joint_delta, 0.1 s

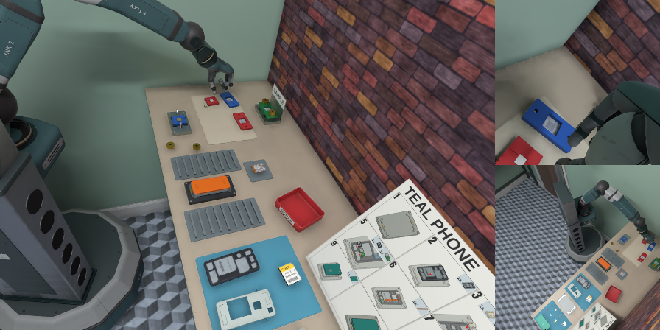R joints 60 28 94 21 0, 384 -537 68, 0 0 -100, 50 -87 0, 8, tips 15 30 124, 16 62 126, 6 43 74. Torso joints 470. Base. Camera -521 -572 665, 68 -9 -72, 3 -99 15

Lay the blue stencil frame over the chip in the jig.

R500500500500500494t500503500i500495500m500501500 B500500500
